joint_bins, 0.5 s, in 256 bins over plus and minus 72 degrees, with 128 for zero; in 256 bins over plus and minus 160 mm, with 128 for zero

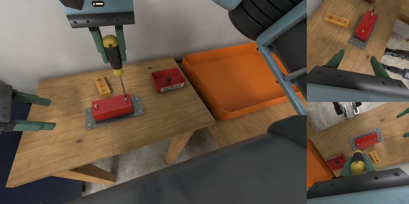R joints 135 12 -76 85 105 -108 -96, 477 -11 225, -3 1 -100, 11 99 1, 31. L joints 137 69 -102 123 111 -58 -24, 450 205 108, 15 -55 -82, -96 -27 0, 80. Torso joints 368. Base. Camera 198 -22 400, 56 -17 -81, -30 -96 0

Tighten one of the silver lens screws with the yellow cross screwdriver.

127 128 129 129 127 128 115 0 129 128 129 128 129 127 128 185 124 128 128 128
